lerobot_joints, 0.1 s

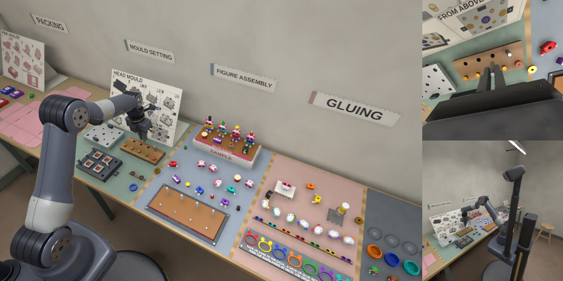R joints -10 51 64 0 64 11, 609 97 903, 0 0 -100, -2 -100 0, 11. Torso joints 491. Base. Camera 48 -525 1736, 61 29 -74, 43 -90 0
{"j1.pos": -10.1, "j2.pos": 51.0, "j3.pos": 64.4, "j4.pos": -0.1, "j5.pos": 64.3, "j6.pos": 11.5, "grip.pos": 10, "t1.pos": 491.1, "forward.pos": 0.0, "left.pos": 0.0, "turn_left.pos": 0.0}

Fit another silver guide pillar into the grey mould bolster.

{"j1.pos": -12.3, "j2.pos": 44.4, "j3.pos": 71.5, "j4.pos": -0.1, "j5.pos": 64.0, "j6.pos": 13.7, "grip.pos": 0, "t1.pos": 491.0, "forward.pos": 0.0, "left.pos": 0.0, "turn_left.pos": 0.0}
